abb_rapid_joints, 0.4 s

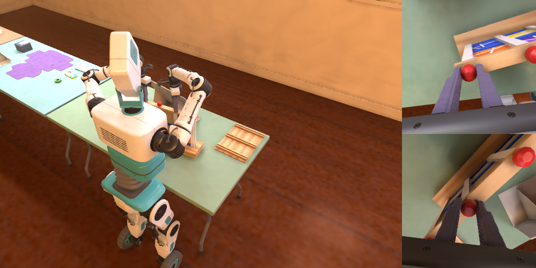R joints 119 -4 -112 75 125 -78 113, 446 66 310, 0 0 -100, 70 71 0, 28. L joints 87 61 -69 111 96 -108 -129, 411 296 311, -1 0 -100, 1 -100 0, 28. Torso joints 394. Base. Camera -609 -839 1334, 62 42 -66, 57 -82 1
T_ROB_R: MoveAbsJ [119.0,-3.6,-111.9,74.6,125.1,-77.8,113.4], vmax, fine, tool0;
T_ROB_R: g_MoveTo 27.9;
T_ROB_L: MoveAbsJ [87.1,61.3,-69.0,111.2,95.9,-107.8,-128.7], vmax, fine, tool0;
T_ROB_L: g_MoveTo 27.7;
Set_torso [393.9];
Set_base [0.0,0.0,0.0];

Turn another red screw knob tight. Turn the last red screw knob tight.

T_ROB_R: MoveAbsJ [124.5,-6.1,-119.6,74.6,134.2,-72.9,159.7], vmax, fine, tool0;
T_ROB_R: g_MoveTo 0.0;
T_ROB_L: MoveAbsJ [87.1,61.3,-68.9,111.2,95.8,-107.9,-163.1], vmax, fine, tool0;
T_ROB_L: g_MoveTo 0.0;
Set_base [-0.2,-0.1,0.0];
